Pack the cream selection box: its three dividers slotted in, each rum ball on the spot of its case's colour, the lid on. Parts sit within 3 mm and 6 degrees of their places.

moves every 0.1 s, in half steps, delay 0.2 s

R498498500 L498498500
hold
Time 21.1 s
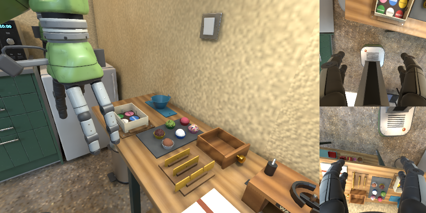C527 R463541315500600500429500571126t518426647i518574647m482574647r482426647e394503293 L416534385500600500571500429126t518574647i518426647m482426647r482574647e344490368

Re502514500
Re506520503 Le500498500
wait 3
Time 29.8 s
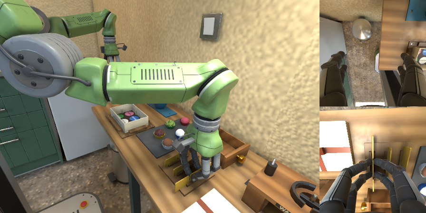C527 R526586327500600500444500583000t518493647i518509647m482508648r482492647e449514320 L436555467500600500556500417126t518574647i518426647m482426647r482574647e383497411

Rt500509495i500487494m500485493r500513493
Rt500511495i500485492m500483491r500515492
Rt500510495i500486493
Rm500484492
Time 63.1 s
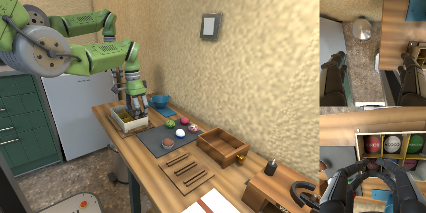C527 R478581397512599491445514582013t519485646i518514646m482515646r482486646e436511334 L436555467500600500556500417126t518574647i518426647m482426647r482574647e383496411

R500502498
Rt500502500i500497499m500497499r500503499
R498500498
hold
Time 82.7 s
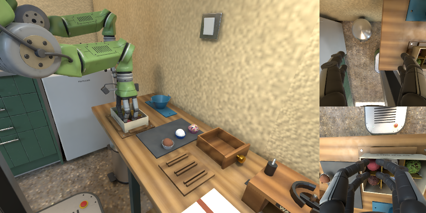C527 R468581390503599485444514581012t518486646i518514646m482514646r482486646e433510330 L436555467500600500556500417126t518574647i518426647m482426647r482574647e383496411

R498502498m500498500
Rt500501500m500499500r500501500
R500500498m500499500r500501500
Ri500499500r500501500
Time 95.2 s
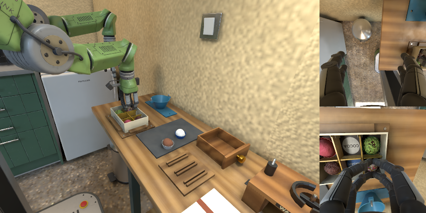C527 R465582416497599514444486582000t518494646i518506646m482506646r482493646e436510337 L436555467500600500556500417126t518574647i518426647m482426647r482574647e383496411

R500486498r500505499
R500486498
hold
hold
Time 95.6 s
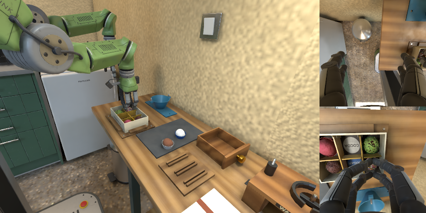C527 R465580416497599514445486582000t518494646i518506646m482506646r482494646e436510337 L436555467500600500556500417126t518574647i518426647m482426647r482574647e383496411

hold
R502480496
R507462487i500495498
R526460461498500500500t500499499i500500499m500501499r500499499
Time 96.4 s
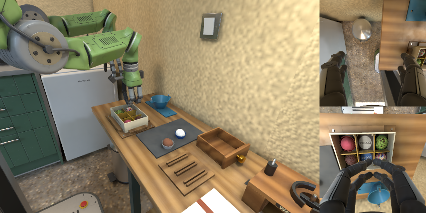C527 R474572405497599512444488582013t518485646i518514646m482514646r482487646e435509331 L436555467500600500556500417126t518574647i518426647m482426647r482574647e383496411

R566500413490500497500t500497500
R566500413490500497500i500502500r500498500
R566500411490498497500
R568500411490500497500
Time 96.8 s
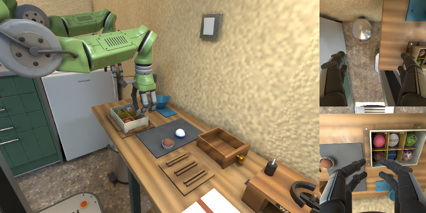C527 R488571387498600506444494583030t518477647i518523647m482523646r482477647e436509327 L437555467500600500556500417126t518574647i518426647m482426647r482574647e383496411

R566504411492500497500
R562510416
R557516424496500498500
R541522446
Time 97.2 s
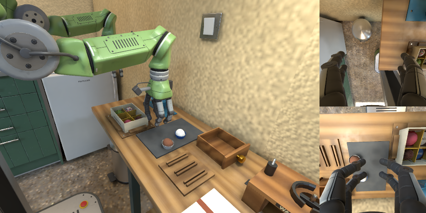C527 R502572369499600502444498583031t518477647i518523647m482523646r482477647e438509325 L437555467500600500556500417126t518574647i518426647m482426647r482574647e383496411

R525524467
R509516485
hold
R498498498500500498500
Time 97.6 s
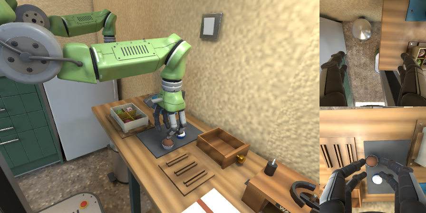C527 R508577361499600500444499583031t518477647i518523647m482523646r482477647e440510324 L437555467500600500556500417126t518574647i518426647m482426647r482574647e383496411

hold
hold
R500500500
hold
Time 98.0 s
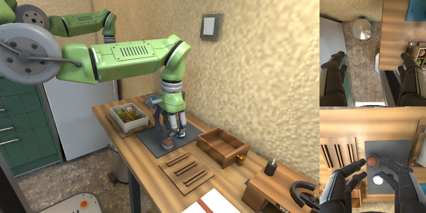C527 R508577360500600500444500583031t518477647i518523647m482523646r482477647e440510324 L436555467500600500556500417126t518574647i518426647m482426647r482574647e383496411

hold
R498512500
R498524498
R498532498
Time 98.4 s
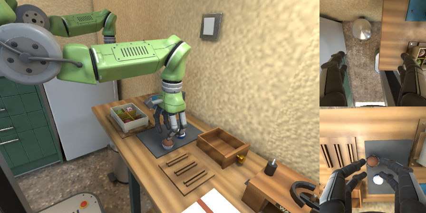C527 R508578361500600500444500583031t518477647i518523647m482523646r482477647e440510324 L437555467500600500556500417126t518574647i518426647m482426647r482574647e383496411

R500534498
R500526500
R500518498
hold
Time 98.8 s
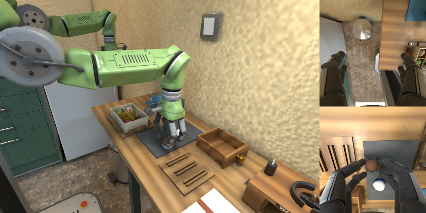C527 R508584361500600500444500583031t518477647i518523647m482523646r482477647e441512325 L437555467500600500556500417126t518574647i518426647m482426647r482574647e383496411

R498502498
R498498500
Rt500503500i500497500m500498500r500503500
Rt500509500i500492500m500492500r500508500
Rt500504500i500497500m500497500r500503500
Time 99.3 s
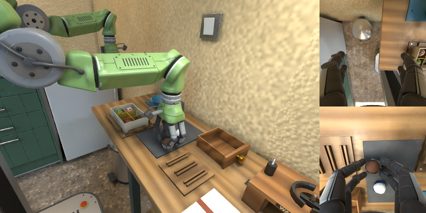C527 R508586360500600500444500583031t518477647i518523647m482523646r482477647e441512325 L437555467500600500556500417126t518574647i518426647m482426647r482574647e383496411

Rt500504499i500494499m500494499r500506499
Rt500503498i500494498m500494498r500506498
Rt500504499
Rm500496499
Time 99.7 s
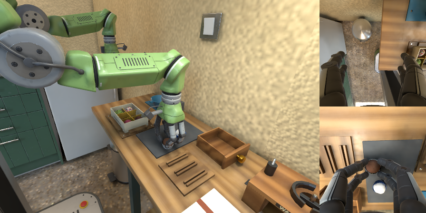C527 R508586361500600500444500583017t518484646i518517646m482517646r482483646e441512325 L437555467500600500556500417126t518574647i518426647m482426647r482574647e383496411

hold
hold
hold
R498480498
R496458500
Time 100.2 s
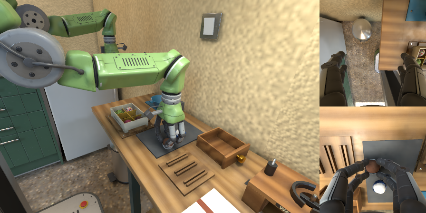C527 R508586361500600500444500583016t518485646i518517646m482516646r482483646e441512325 L437555467500600500556500417126t518574647i518426647m482426647r482574647e383496411

R483440514e490494499
R464432527e486494499
R442446546498500502500
R427466559
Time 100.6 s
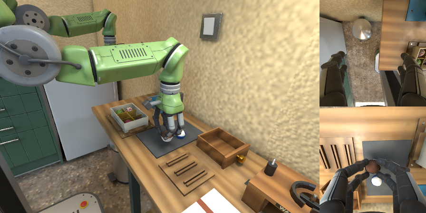C527 R505575363500600500444500583016t518485646i518517646m482516646r482483646e438511324 L437555467500600500556500417126t518574647i518426647m482426647r482574647e383496411

R418484566498500504500
R416494570498500504500
R414500570498500504500
R414500570498500504500
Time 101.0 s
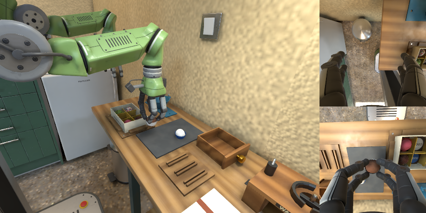C527 R489570377499600498444501583016t518485646i518517646m482516646r482483646e434509324 L436555467500600500556500417126t518574647i518426647m482426647r482574647e383496411

R414502568498500504500
R416504568500500504500
R422510564500500504500
R431516555
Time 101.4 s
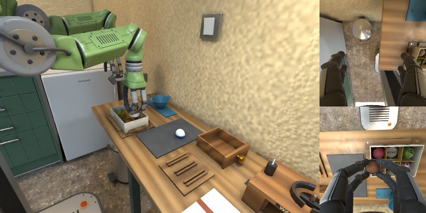C527 R472570391497600497444501583016t518485646i518517646m482516646r482483646e433507327 L437555467500600500556500417126t518574647i518426647m482426647r482574647e383496411

R455526534
R479536514
R494538503
R498532498
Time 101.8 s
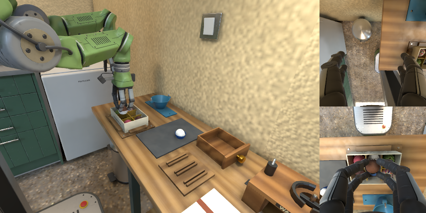C527 R462576399496600496444501583016t518485646i518517646m482516646r482483646e433508331 L436555467500600500556500417126t518574647i518426647m482426647r482574647e383496411

R500524498
R498518498r500504499
R500508498t500500499i500498500m500498500r500502500
R500502498t500498500i500501500m500501500r500499500
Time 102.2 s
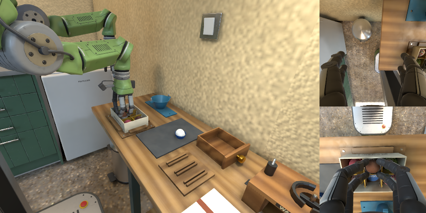C527 R462582400496600497444500583016t518485646i518517646m482516646r482483646e433509331 L437555467500600500556500417126t518574647i518426647m482426647r482574647e383496411

Rt500496501i500503501m500503501r500497501
Ri500503500r500497500
hold
Ri500501500r500499500
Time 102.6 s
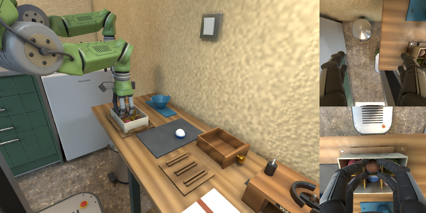C527 R462582400496600497444500583021t518481647i518519647m482518647r482482647e433509331 L436555467500600500556500417126t518574647i518426647m482426647r482574647e383496411

Rm500501500
Rt500503500i500498500m500497500r500502500
R498500498t500506500i500495500m500494500r500505500
hold
Rt500504500i500495500r500505500
Rt500503499i500496499m500496498r500504499
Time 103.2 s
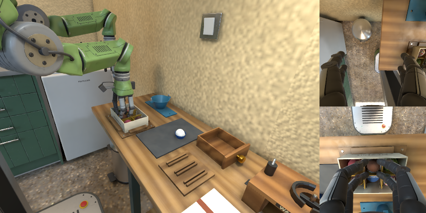C527 R462582400496600497444500583013t518486647i518515647m482514647r482485647e433510331 L436555467500600500556500417126t518574647i518426647m482426647r482574647e383496411

Rt500504498i500495498m500494497r500505498
Ri500496498m500494498r500504498
Rt500503499i500497499
Rt500499502i500501502m500502502r500499502
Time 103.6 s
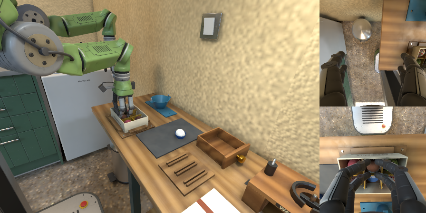C527 R462582400496600497444500583005t518490645i518511645m482509645r482489645e433510331 L436555467500600500556500417126t518574647i518426647m482426647r482574647e383496411

Rt500501502i500499502m500499502r500501502
Rt500502501i500498501
Rt500505500i500495500m500496500r500504500
Rt500505500i500495500m500495500r500505500
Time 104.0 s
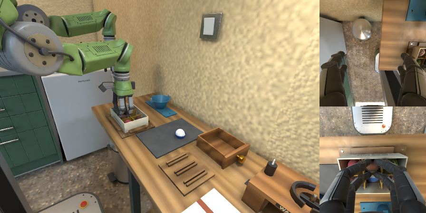C527 R462582400496600497444500583003t518491647i518510647m482509647r482490647e433510331 L436555467500600500556500417126t518574647i518426647m482426647r482574647e383496411

Ri500495500m500500499r500505500
Rt500503498i500496498m500496498r500504498
R500496498t500505497i500493497m500493497r500506497
R500492498t500505498
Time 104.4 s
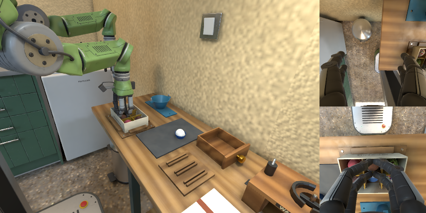C527 R462582399496600497444500583000t518494647i518507647m482507646r482493647e433509331 L436555467500600500556500417126t518574647i518426647m482426647r482574647e383496411

R500488498
R498486498m500494498
hold
Rr500506498
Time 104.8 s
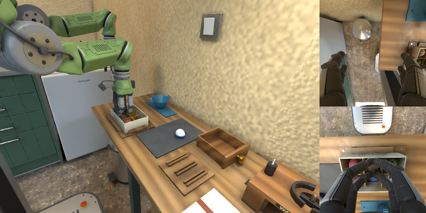C527 R462580400496600497444500583000t518495647i518507647m482505646r482493646e433509331 L436555467500600500556500417126t518574647i518426647m482426647r482574647e383496411

hold
hold
R502486498
R504470496
R525462488t500501498i500497498m500497498r500503498
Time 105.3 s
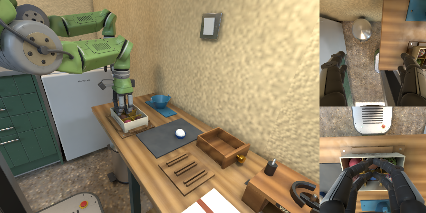C527 R462580399496600497444500583000t518495647i518507647m482505646r482493647e433509331 L436555467500600500556500417126t518574647i518426647m482426647r482574647e383496411

R554464475502500498500t500491500i500507500m500508500r500493500
R579474466t500483500i500515500m500516500r500485500
R589488459t500483500i500516500m500517500r500484500
R595494459500500498500t500490500
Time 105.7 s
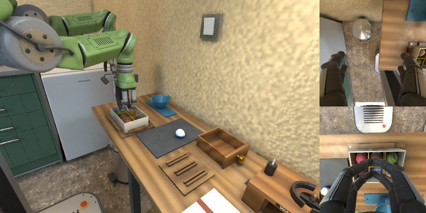C527 R469572396496600498444500583003t518490646i518509646m482508646r482491646e435507330 L436555467500600500556500417126t518574647i518426647m482426647r482574647e383496411

R595498459502500496500t500496500m500506500
R593498459r500498500
R593498459501500494500
R593500459
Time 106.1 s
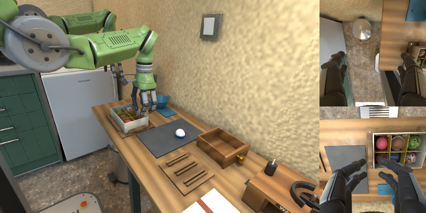C527 R489571388497600499444499583031t518477647i518523646m482523646r482477646e440507331 L437555467500600500556500417126t518574647i518426647m482426647r482574647e383496411

R593502459502500496500
R591506461
R583514464
R560520474
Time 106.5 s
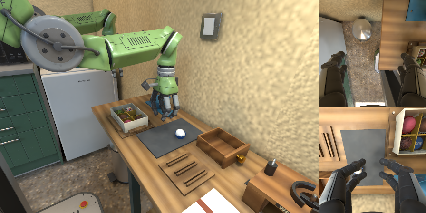C527 R509572380499600500444499583031t518476647i518524646m482523646r482477646e449506333 L436555467501600500556500417126t518574647i518426647m482426647r482574647e383496411

R535522485
R515516493
hold
hold
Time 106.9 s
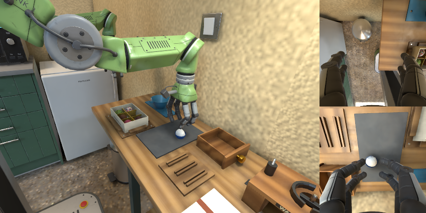C527 R521577375499600500444499583031t518476647i518524646m482523646r482477646e455506335 L437555467500600500556500417126t518574647i518426647m482426647r482574647e383496411

hold
hold
R498512500
R498526498
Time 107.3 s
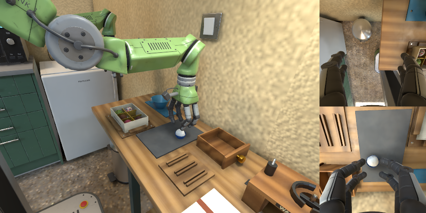C527 R521577375500600500444500583031t518476647i518524646m482523646r482477646e455506335 L436555467500600500556500417126t518574647i518426647m482426647r482574647e383496411

R498534498
R498532498
R498524500
R498516498
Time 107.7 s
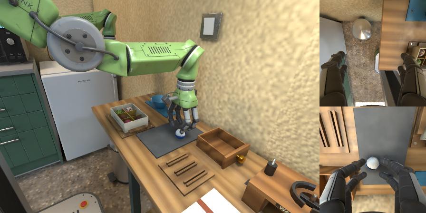C527 R521583375500600500444500583031t518476647i518524646m482523646r482477646e456507335 L437555467500600500556500417126t518574647i518426647m482426647r482574647e383496411

R498508498
hold
hold
Rt500503500i500498500m500498500r500502500
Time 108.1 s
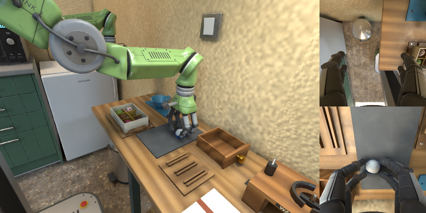C527 R521585375500600500444500583031t518476647i518524646m482523646r482477646e456508335 L437555467500600500556500417126t518574647i518426647m482426647r482574647e383496411

Rt500509500i500492500m500492500r500508500
Rt500507500i500494500m500494500r500506500
Rt500504499i500494499m500495499r500506499
Rt500502500i500499500m500499500r500501500
Rt500504500i500496500m500496500r500504500
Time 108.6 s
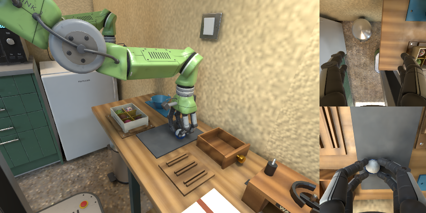C527 R521585375500600500444500583018t518484647i518518646m482517646r482482646e456508335 L437555467500600500556500417126t518574647i518426647m482426647r482574647e383496411

Rr500499500
Ri500499500m500501500
Rt500503498i500496498m500496498r500505498
hold
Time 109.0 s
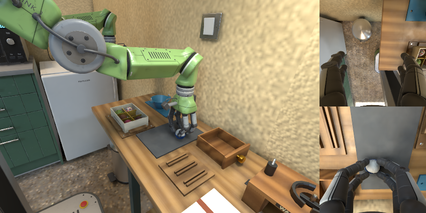C527 R521585375500600500444500583015t519486647i518517647m482517647r482482646e456508335 L437555467500600500556500417126t518574647i518426647m482426647r482574647e383496411

hold
hold
hold
hold
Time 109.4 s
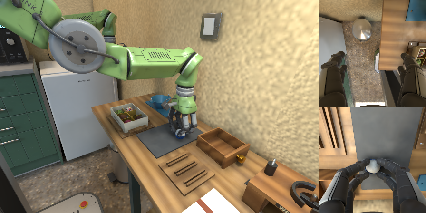C527 R521585375500600500444500583014t519487646i518517646m482517646r482483646e456508335 L437555467500600500556500417126t518574647i518426647m482426647r482574647e383496411

R500480500
R496460500
R483442510
R462434522500500498500
R439444536502500498500
